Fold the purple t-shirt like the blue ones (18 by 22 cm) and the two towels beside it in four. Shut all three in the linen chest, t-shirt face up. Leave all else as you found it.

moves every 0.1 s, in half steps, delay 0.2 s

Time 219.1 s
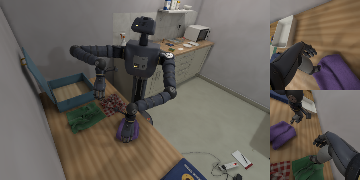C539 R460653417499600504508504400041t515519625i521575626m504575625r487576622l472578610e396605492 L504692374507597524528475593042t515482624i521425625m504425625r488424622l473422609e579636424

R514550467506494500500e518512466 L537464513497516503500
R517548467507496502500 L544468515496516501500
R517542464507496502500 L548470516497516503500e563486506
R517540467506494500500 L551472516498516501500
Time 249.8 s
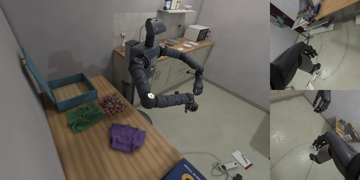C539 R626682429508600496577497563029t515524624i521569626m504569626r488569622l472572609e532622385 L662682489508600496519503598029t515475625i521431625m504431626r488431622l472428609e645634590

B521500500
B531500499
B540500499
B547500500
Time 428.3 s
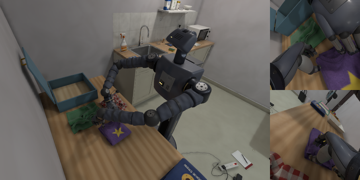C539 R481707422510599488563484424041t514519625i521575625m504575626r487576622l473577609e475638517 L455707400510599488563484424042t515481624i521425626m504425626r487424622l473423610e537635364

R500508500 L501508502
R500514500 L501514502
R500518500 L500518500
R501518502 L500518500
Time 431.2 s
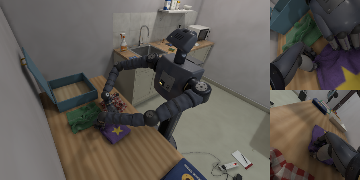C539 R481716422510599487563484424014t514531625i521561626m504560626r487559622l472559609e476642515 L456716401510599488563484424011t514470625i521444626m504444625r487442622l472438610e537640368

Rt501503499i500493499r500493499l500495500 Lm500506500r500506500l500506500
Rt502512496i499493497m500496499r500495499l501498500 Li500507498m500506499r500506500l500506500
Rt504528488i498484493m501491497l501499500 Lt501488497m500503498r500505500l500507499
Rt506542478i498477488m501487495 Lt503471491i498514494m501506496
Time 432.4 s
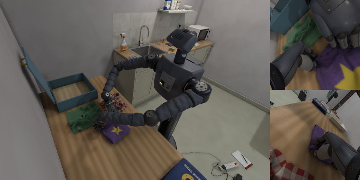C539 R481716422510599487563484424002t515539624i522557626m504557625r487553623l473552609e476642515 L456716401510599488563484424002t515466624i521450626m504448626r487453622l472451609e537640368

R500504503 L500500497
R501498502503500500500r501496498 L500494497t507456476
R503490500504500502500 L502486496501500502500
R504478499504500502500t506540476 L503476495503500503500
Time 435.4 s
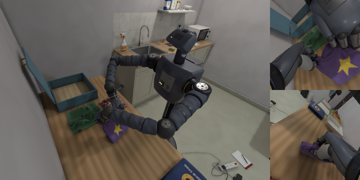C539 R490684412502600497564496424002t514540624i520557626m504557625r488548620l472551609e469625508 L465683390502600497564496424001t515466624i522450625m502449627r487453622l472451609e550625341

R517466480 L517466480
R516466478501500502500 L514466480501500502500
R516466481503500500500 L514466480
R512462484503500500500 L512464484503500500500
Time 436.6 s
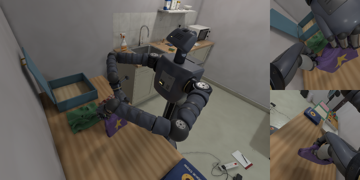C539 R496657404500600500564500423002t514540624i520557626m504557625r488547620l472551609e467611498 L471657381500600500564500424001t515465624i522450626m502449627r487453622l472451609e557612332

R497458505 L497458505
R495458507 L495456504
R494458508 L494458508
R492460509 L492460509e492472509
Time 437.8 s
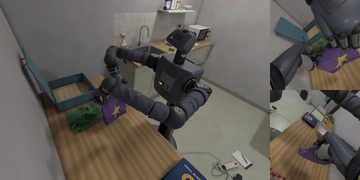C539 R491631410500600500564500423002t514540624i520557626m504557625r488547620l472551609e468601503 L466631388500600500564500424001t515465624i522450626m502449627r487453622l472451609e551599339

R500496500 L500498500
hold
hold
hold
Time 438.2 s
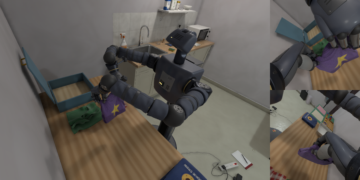C539 R491630410500600500564500423002t514540624i520557626m504557625r488547620l472551609e468600503 L466630388500600500564500424001t515465624i522450626m502449627r487453622l472451609e551599339

hold
hold
hold
hold
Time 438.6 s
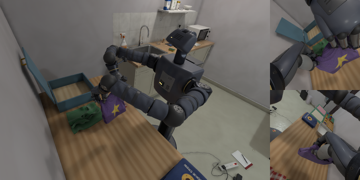C539 R491630410500600500564500423002t514540624i520557626m504557625r488547620l472551609e468600503 L466630388500600500564500424001t515465624i522450626m502449627r487453622l472451609e551599339

hold
hold
hold
hold
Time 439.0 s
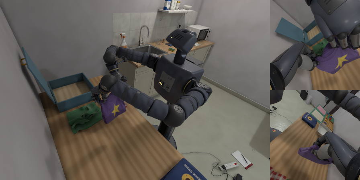C539 R491630410500600500564500423002t514540624i520557626m504557625r488547620l472551609e468600503 L466630388500600500564500424001t515465624i522450626m502449627r487453622l472451609e551599339

hold
hold
B500500502
B500500506
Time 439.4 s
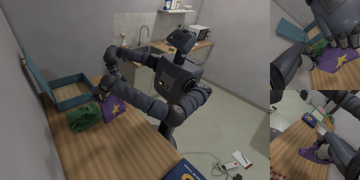C539 R491630410500600500564500423002t514540624i520557626m504557625r488547620l472551609e468600503 L466630388500600500564500424001t515465624i522450626m502449627r487453622l472451609e551599339

B500500512
B500500519
B500500524
B500500529
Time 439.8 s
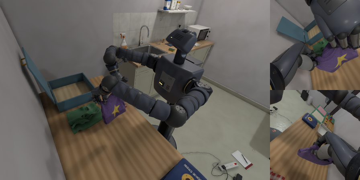C539 R492630407500600500567500426002t514540624i520557626m504557625r488547620l472551609e466600499 L468630384500600500567500426001t515465624i522450626m502449627r487453622l472451609e555599338

L502500499 B500500535
L502500499 B500500540
R502500499 B500500545
B500500549
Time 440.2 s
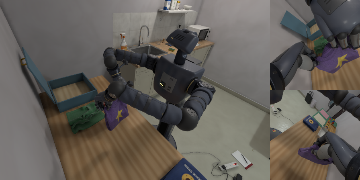C539 R497630398500600500573500432002t515540624i520557626m504557625r488547620l472551609e463600489 L475630373500600500573500432001t514465624i522450626m502449627r487453622l472451609e563599335

B500500554
B500500558
R503498500 L503498500 B500500562
B500500566
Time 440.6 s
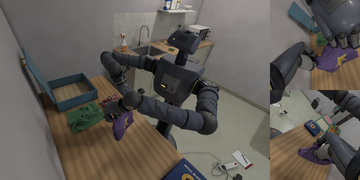C539 R509630381500600500584500446002t515540624i520557626m504557625r488547619l472551609e459600463 L492630353500600500584500446001t514465624i522450626m502449627r487453622l472451609e587599331

B500500569
L502500499 B500500572
L502500499 B500500575
B500500578
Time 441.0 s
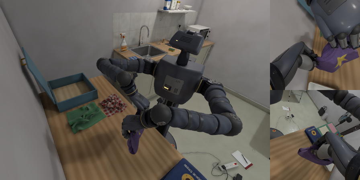C539 R524630367500600500593500463001t516540624i520557627m504556625r488547619l472551609e459600442 L512630336500600500593500463000t514465624i522450625m502449627r487453622l472451609e607599332

R503500500 B500500579
B500500581
B500500583
B500500584
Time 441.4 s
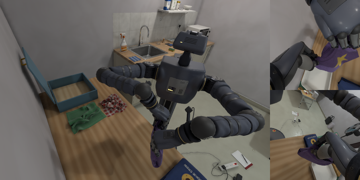C539 R550630351500600500599500489001t517540624i520558627m504556625r488547619l472551609e469600402 L547630318500600500599500489000t514465624i522451625m502449627r487453622l472451609e643599341

B500500584
L501498502 B500500583
B500500583
Ri499471486 B500500583
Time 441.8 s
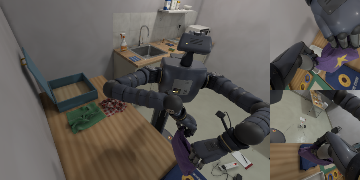C539 R575630344500600500599500512001t518541624i520558627m504556625r488547619l472551609e482600379 L580630311500600500599500512000t513465624i522451625m502448627r487453622l472451609e664599353

B500500582
B500500580
B500500578
B500500576
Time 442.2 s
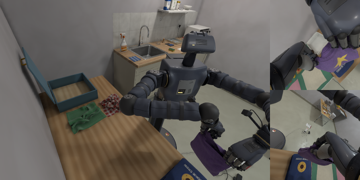C539 R607630343500600500592500540001t518541624i520558627m504555625r488547619l472551609e511600347 L621630313500600500592500540000t513465624i522451625m502448627r487453622l472451609e692599380

B500500573
B500500570
L498500501 B500500567
B500500563
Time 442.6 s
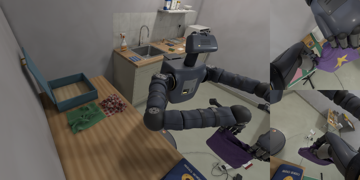C539 R629630348500600500582500557001t519541624i520558627m504555625r488547619l472551609e531600334 L649630321500600500582500557000t513465624i522451625m502448628r487453622l472451609e703599399

R497498500 B500500559
Rl500499500 B500500555
B500500550
B500500545
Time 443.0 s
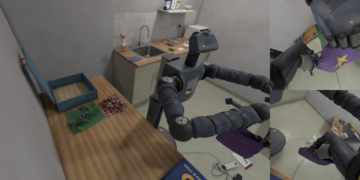C539 R648630357500600500569500572000t519541624i520558627m504555625r488547619l472551609e556600324 L673630334500600500569500572000t513465624i522451625m502448628r487453622l472451609e712599421

B500500541
B500500536
L499500498 B500500530
R497500500 B500500524
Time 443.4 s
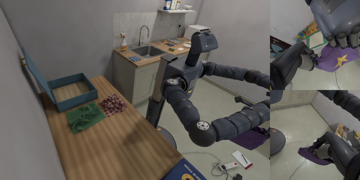C539 R661630365500600500559500581000t520541624i520558627m504555625r488547619l472550609e575600320 L689630346500600500559500581000t513464624i522451625m502448628r487453622l472451609e716599439

B500500519
L497498500 B500500514
R499500498 L496498498 B500500508
B499500503
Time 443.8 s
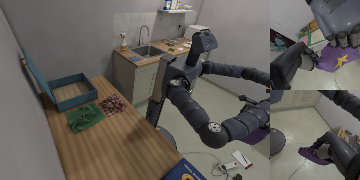C539 R667630370500600500553500585000t520542624i520559627m504555625r488547619l472550609e586600319 L696630354500600500553500585000t512464624i522451625m502448628r487453622l472451609e716599449

B492500500
B482500499
B471500499
B461500500
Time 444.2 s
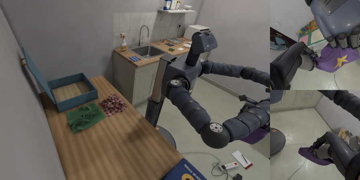C539 R666631372500600500552500585000t520542624i520559627m504555625r488547619l472550609e584600321 L695630355499600500552500585000t512464624i522451625m502448628r487453622l472451609e713599452

B451500500
B444500500
B440500499
B437500500
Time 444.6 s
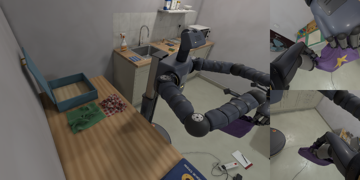C539 R652630384500600500552500585000t520542624i520559627m504555625r488547619l472550609e573600330 L680630367500600500552500585000t512464624i522451625m502448628r487453622l472451609e702599461

B435500500
B436500500
B440500499
B445500500
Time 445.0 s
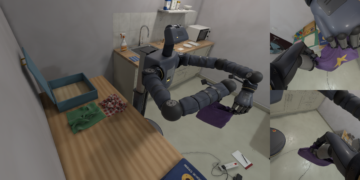C539 R630630402500600500552500585000t520542624i520559627m504555625r488547619l472550609e552600348 L658630385500600500552500585000t512464624i522451625m502448628r487453622l472451609e681599479

B451500500
B459500500
B469500500
B480500500
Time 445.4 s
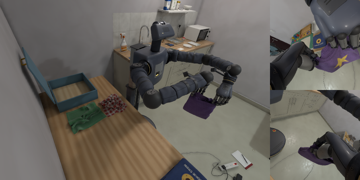C539 R611630417500600500552500585000t520542624i520559627m504555625r488547619l472550609e532600364 L639629401500600500552500585000t512464624i522451625m502448628r487453622l472451609e662599495

B491500500
hold
B500500500
B498500500
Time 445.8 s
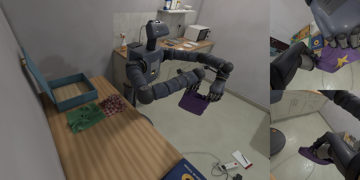C539 R605630422500600500552500585000t520542624i520559627m504555625r488547619l472550609e525600370 L634629405500600500552500585000t512464624i522451625m502448628r487453622l472451609e654599501

B497500500
B496500500
B495500500
B494500500
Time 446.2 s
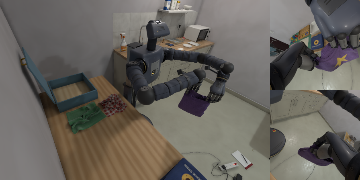C539 R604630423500600500552500585000t520542624i520559627m504555625r488547619l472550609e524600371 L633630406500600500552500585000t512464624i522451625m502448628r487453622l472451609e653599502

B494500500
B493500500
B492500500
B492500500
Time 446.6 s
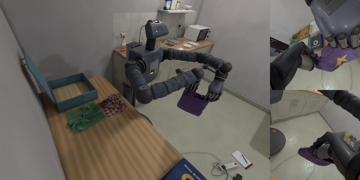C539 R603630424500600500552500585000t520542624i520559627m504555625r488547619l472550609e522600373 L631630407500600500552500585000t512464624i522451625m502448628r487453622l472451609e651599504

B491500500
B491500500
B490500500
B490500500
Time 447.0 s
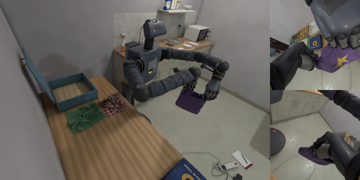C539 R600630427500600500552500585000t520542624i520559627m504555625r488547619l472550609e519600375 L628630410500600500552500585000t512464624i522451625m502448628r487453622l472451609e648599506

B490500500
B490500500
B489500500
B489500500
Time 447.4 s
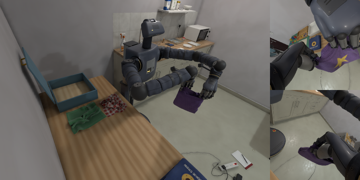C539 R596630429500600500552500585000t520542624i520559627m504555625r488547619l472550609e516600378 L625630413500600500552500585000t512464624i522451625m502448628r487453622l472451609e646599508

B490500500
B490500500
B490500500
B490500500
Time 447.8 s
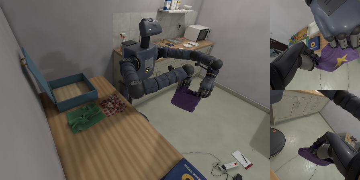C539 R592630433500600500552500585000t520542624i520559627m504555625r488547619l472550609e512600381 L621630416500600500552500585000t512464624i522451625m502448628r487453622l472451609e641599512

B491500499
B491500499
B491500500
B492500500
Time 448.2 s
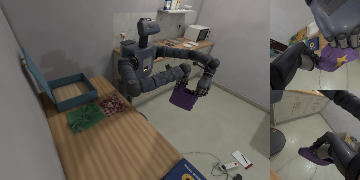C539 R589630435500600500552500585000t520542624i520559627m504555625r488547619l472550609e508600384 L618630418500600500552500585000t512464624i522451625m502448628r487453622l472451609e638599514

B493500500
B494500500
B495500500
B495500500
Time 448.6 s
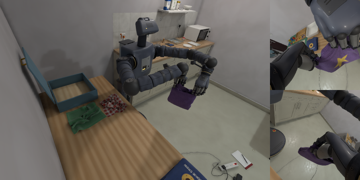C539 R586630437500600500552500585000t520542624i520559627m504555625r488547619l472550609e506600386 L615630421500600500552500585000t512464624i522451625m502448628r487453622l472451609e635599517

B496500500
B497500500
B498500500
hold
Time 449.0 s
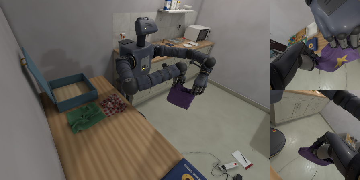C539 R585630438500600500552500585000t520542624i520559627m504555625r488547619l472550609e505600387 L614630422500600500552500585000t512464624i522451625m502448628r487453622l472451609e634599517

hold
hold
hold
hold
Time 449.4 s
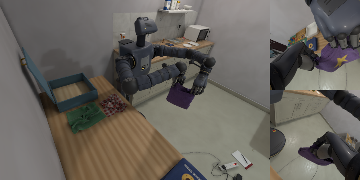C539 R585630439500600500552500585000t520542624i520559627m504555625r488547619l472550609e504600387 L614630422500600500552500585000t512464624i522451625m502448628r487453622l472451609e634599518

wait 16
B500500498
B500500495
B500500490
B500500485
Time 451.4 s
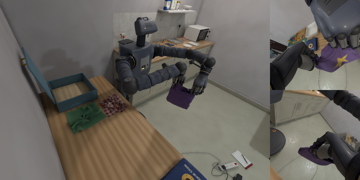C539 R585630438500600500553500585000t520542624i520559627m504555625r488547619l472550609e504600387 L613630421500600500553500585000t512464624i522451625m502448628r487453622l472451609e634599518

B500500480
B500500475
L497500500 B500500471
B500500467
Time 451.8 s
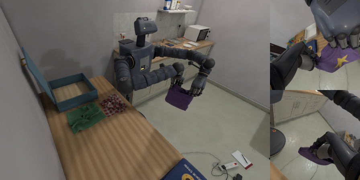C539 R580630435500600500557500582000t520542624i520559627m504555625r488547619l472550609e498600388 L608630416500600500557500582000t512464624i522451625m502448628r487453622l472451609e633599512

R497500500 B500500463
B500500459
L499498498 B500500455
B500500451
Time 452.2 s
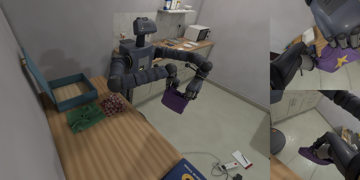C539 R569630427500600500567500574000t520541624i520559627m504555625r488547619l472550609e480601391 L594630405500600500567500575000t513464624i522451625m502448628r487453622l472451609e631599496

B500500447
B500500443
L498500501 B500500440
B500500437
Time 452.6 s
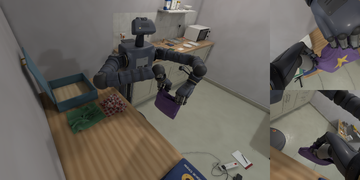C539 R555630420500600500576500564000t520541624i521559627m504555625r488547619l472550609e465601395 L577630395500600500576500565000t513464624i522451625m502448628r487453622l472451609e627599482

B500500434
B500500430
R497498500 Lt508456475 B500500428
L497498500 B500500426
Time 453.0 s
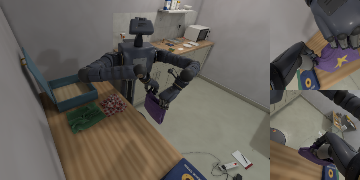C539 R534630413500600500588500548000t519541624i521559627m504555625r488547619l472550609e441601407 L550630384500600500588500548000t513464624i522451625m502448628r487453622l472451609e617599460

B500500424
B500500421
B500500420
B500500418
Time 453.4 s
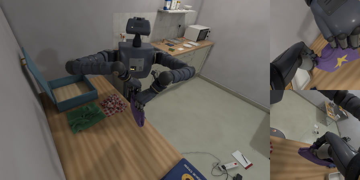C539 R507630411500600500596500526000t519541624i521559627m504555625r488547619l472550609e416601426 L516630379500600500596500526000t513464624i522451625m502448628r487453622l472451609e600599438

B500500417
R501500502500502500500 B500500416
B500500416
B500500415
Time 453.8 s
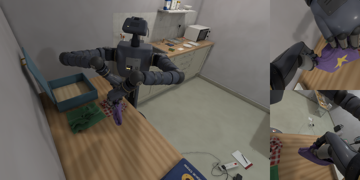C539 R479630415500600500600500501000t518541624i521559627m504555625r488547619l472550609e395601453 L480630382500600500600500501000t513464624i522451625m502448628r487453622l472451609e575599418

B500500415
B500500415
B500500415
L501500502 B500500415
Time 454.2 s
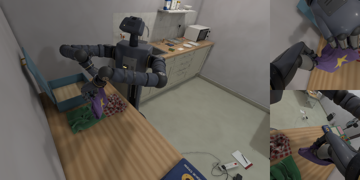C539 R452630427500600500597500474001t517542624i521559627m504556625r488547619l472550609e381601485 L444630395500600500597500475000t513464624i522451625m502448628r487453622l472451609e546599405

Rm501488494 B500500416
B500500418
B500500420
B500500421
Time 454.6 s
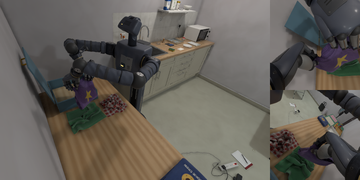C539 R430630446500600500587500450001t517542624i521559627m504556625r488547619l472550609e376601521 L414630417500600500587500451000t514464624i522451625m502448628r487453622l472451609e514599400

B500500423
B500500425
B500500427
B500500430
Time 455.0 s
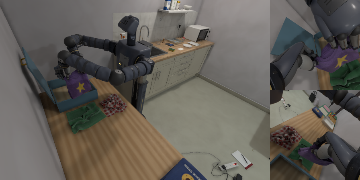C539 R412630470500600500570500429001t516542624i521558627m504556625r488547619l472550609e382601561 L389630447500600500571500429000t514464624i522451625m502448628r487453622l472451609e478599405

B500500433
B500500436
B500500439
B500500443
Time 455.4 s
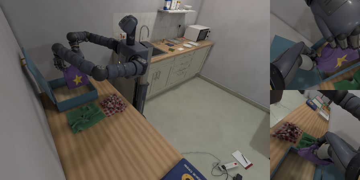C539 R404630490500600500555500417001t516542623i521558627m504556625r488547619l472550609e390601582 L377630471500600500556500417000t514464624i522450625m502448628r487453622l472451609e459599412

B500500446
B500500450
B500500454
B500500458
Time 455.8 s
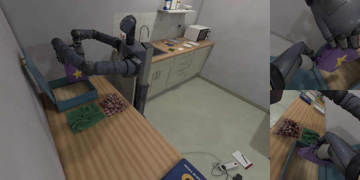C539 R400630511500600500538500408001t516542623i521558627m504556625r488547619l472550609e405601607 L370630498500600500539500408000t514463624i522450625m502448628r487453622l472451609e436599426

L502500496 B500500462
B500500466
B500500471
B500500475
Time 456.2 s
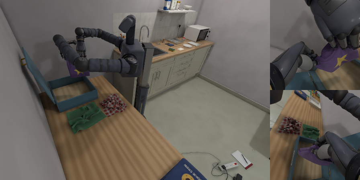C539 R399630525500600500527500404001t515542623i521558627m504557625r488547619l472550609e416601619 L368630515500600500528500404000t514463624i522450626m502448628r487453622l472451609e425599435

R500500497 B500500480
B500500484
R500500497500498500500 L500498497 B500500489
B500500493
